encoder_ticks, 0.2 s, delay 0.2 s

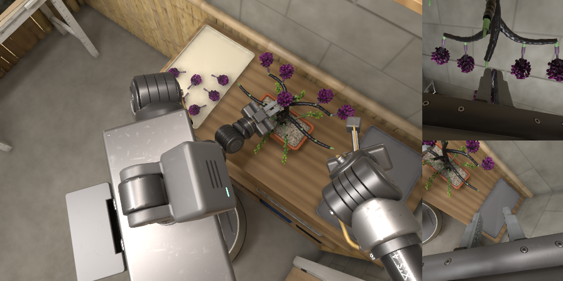R joints 133 10 -102 120 -60 1 114, 479 7 1293, 47 28 -84, 88 -6 48, 36. L joints -16 9 -40 134 62 -11 -33, 428 262 1059, 94 34 -1, -34 93 15, 7. Torso joints 859. Base. Camera 136 -67 1983, 4 28 -96, 96 -27 -4
3563,2163,890,3416,1364,2063,3348,36,1871,2150,1596,3573,2756,1925,1670,7,859,0,0,2048

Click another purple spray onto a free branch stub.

3563,2163,891,3416,1364,2064,3349,36,1976,2086,1641,3546,2771,1871,1685,0,859,0,0,2048
